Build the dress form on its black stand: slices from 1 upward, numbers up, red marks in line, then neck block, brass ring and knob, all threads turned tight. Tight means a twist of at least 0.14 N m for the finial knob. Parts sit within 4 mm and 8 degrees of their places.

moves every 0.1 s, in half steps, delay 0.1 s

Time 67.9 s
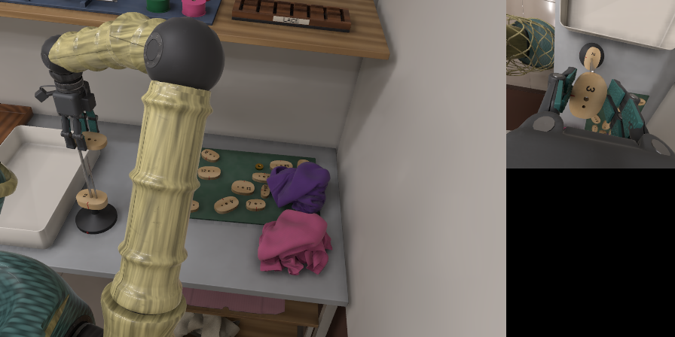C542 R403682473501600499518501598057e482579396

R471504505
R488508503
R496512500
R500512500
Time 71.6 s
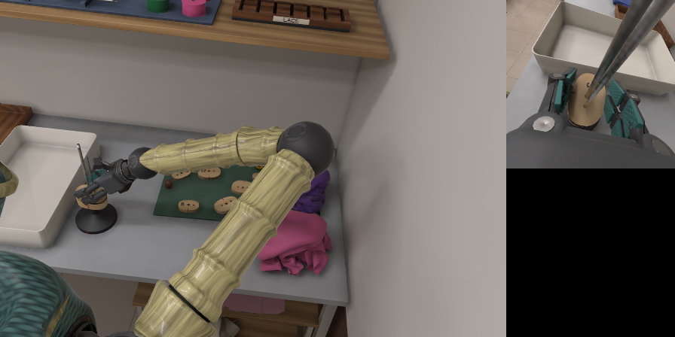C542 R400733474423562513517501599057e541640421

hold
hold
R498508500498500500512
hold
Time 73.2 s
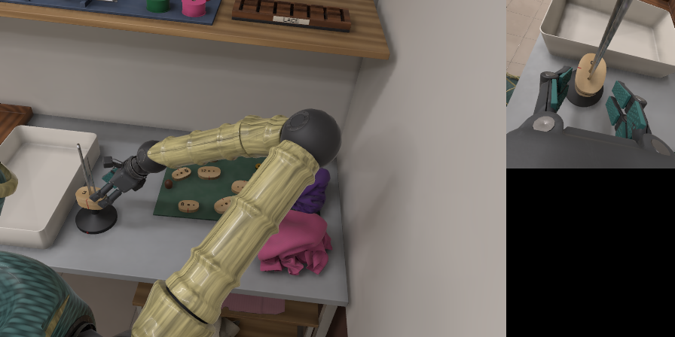C542 R415731472434575511517501598070e540625412

R591494512490540467500e416370446
R585496518487558470500
R582498523487570472500e356374457
R587500528483580474500
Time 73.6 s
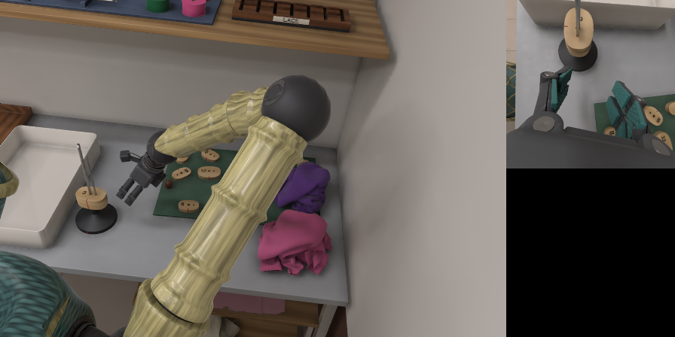C542 R435730475457588520545502589070e525599401

R595504531478588477500
R601508534474594479500
R605510536472596483500
R609514537469600488500
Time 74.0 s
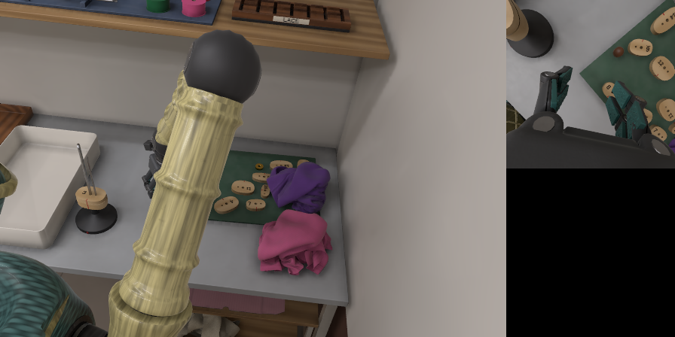C542 R456730481487597522590502544070e494582397

R611518535468600494500e448524548
R611524533474600499500
R609528531484600502500
R600532527492592503500
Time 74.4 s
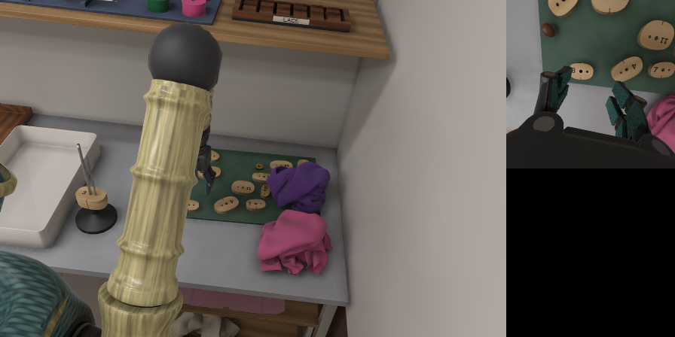C542 R480734488500600504595501469070e483586406

R596536527496582500500
R578546523500560498500
R556552519502536498500
R531542510500516498500
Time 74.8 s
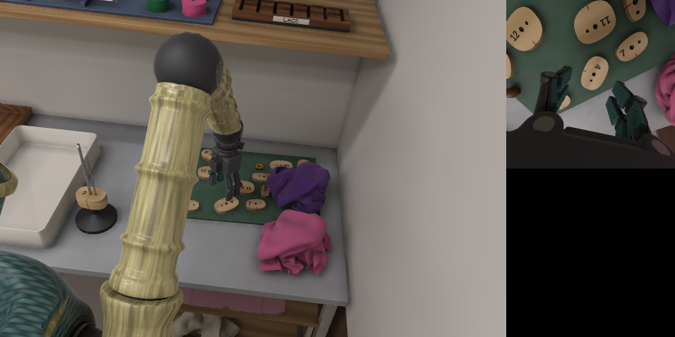C542 R500742494499600500561500421070e483595416

R514524504
R502510500
hold
hold
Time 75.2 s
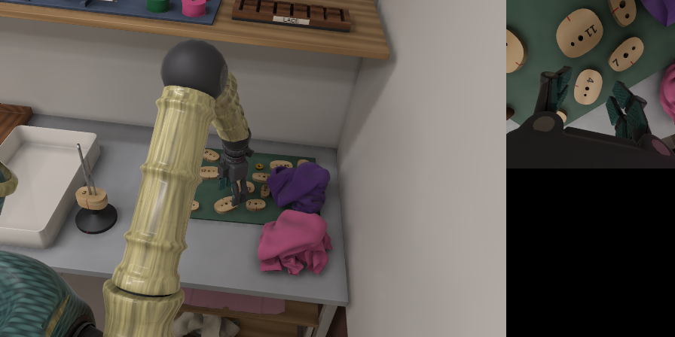C542 R505748495500600500555500417070e485599420

R498504500500500500495
R498508500500498500500
R498520500
R500530500
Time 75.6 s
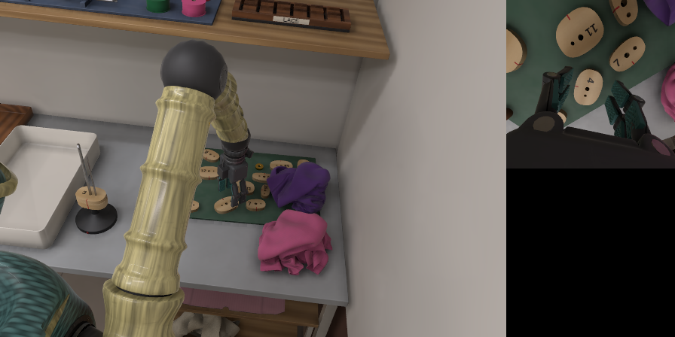C542 R505749495500600500556500417065e485600421

R500534500
R500532500
R498522500
R498510500
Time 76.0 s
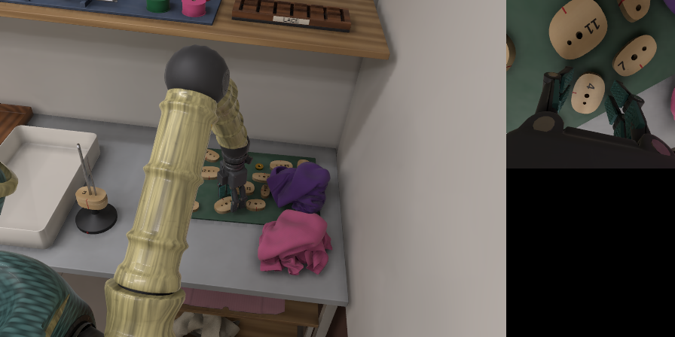C542 R505757495500600500556500417065e486604424

hold
R500502498
hold
R500500500
